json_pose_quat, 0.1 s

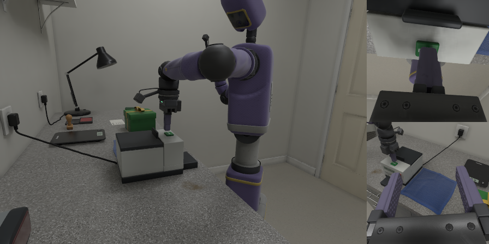R 292 -88 1281, 28 96 -8, 95 -26 17, 68. L 231 287 1051, 3 3 -100, 71 -70 0, 0. Camera -97 910 1243, 39 -89 -24, -92 -40 2
{"right": {"position": [0.292, -0.088, 1.281], "rotation": [0.360, -0.546, -0.490, -0.576], "gripper": 0.068}, "left": {"position": [0.231, 0.287, 1.051], "rotation": [0.008, -0.923, -0.385, -0.017], "gripper": 0.000}}

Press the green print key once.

{"right": {"rotation": [0.360, -0.546, -0.490, -0.577]}, "left": {"position": [0.232, 0.287, 1.051]}}
